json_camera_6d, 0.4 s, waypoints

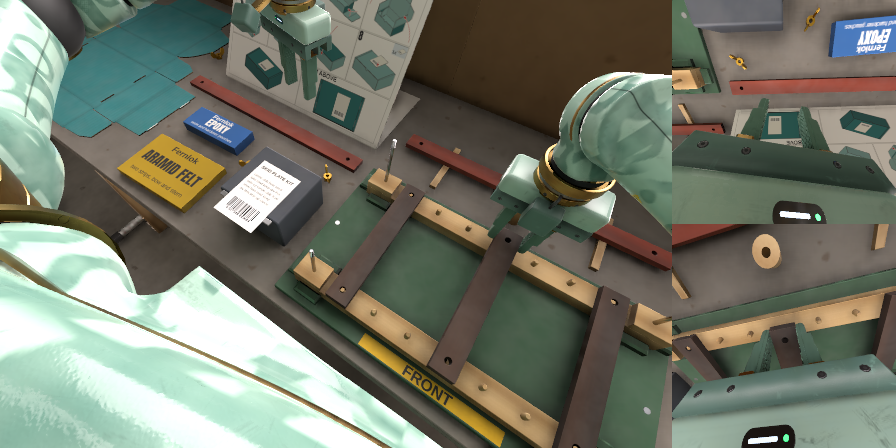R 253 18 456, -1 52 85, 82 49 -29, 33. L -60 -235 524, -1 52 86, -64 -66 39, 42. Base. Head 35 59. Camera 1286, 0 -52 -86
{"right": {"position": [0.253, 0.018, 0.456], "rotation": [0.574, -0.696, 0.431, 0.819, 0.493, -0.294], "gripper": 0.033}, "left": {"position": [-0.060, -0.235, 0.524], "rotation": [-0.768, 0.544, -0.338, -0.640, -0.661, 0.392], "gripper": 0.042}, "base": [0.000, 0.000, 0.000], "head": [0.612, 1.028]}

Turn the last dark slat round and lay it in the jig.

{"right": {"position": [0.256, 0.015, 0.460], "rotation": [0.573, -0.695, 0.434, 0.819, 0.492, -0.294], "gripper": 0.024}, "left": {"position": [-0.060, -0.235, 0.524], "rotation": [-0.768, 0.548, -0.331, -0.640, -0.660, 0.393], "gripper": 0.042}, "base": [0.000, 0.000, 0.000], "head": [0.610, 1.029]}
